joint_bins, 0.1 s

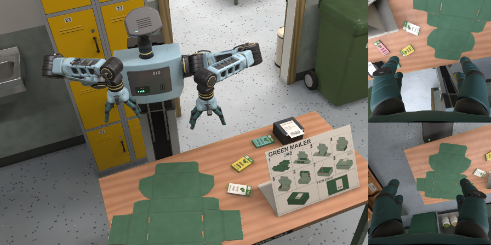R joints 140 35 -106 99 132 -98 -28, 398 -114 1267, 0 0 -100, 0 100 0, 112, tips 19 -66 131, 19 66 131, -19 66 131, -19 -66 131. L joints 130 56 -108 111 -64 97 -37, 415 227 1184, 0 0 -100, 0 -100 0, 112, tips 19 66 131, 19 -66 131, -19 -66 131, -19 66 131. Torso joints 763. Base. Camera 1598 82 2223, -76 3 -65, 11 99 -8

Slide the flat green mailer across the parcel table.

128 128 128 128 128 128 128 255 128 128 128 128 128 128 128 128 128 128 128 128 128 128 128 129 128 128 128 255 128 128 128 128 128 128 128 128 128 128 128 128 128 143 138 124
